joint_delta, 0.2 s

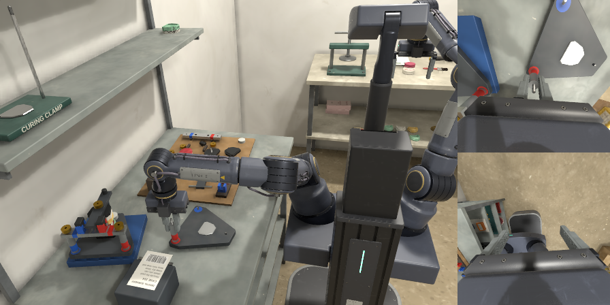R joints -24 19 7 56 -21 115 24, 417 -152 312, 0 0 -100, 0 -100 0, 110. L joints 7 -57 -70 74 -58 95 -90, -271 541 75, 0 0 -100, 16 -99 0, 19. Torso joints 356. Base. Camera -953 124 799, 81 26 -53, 27 -96 -7

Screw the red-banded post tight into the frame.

R500499500501500499500500 L490477528501469522275492 B500500500
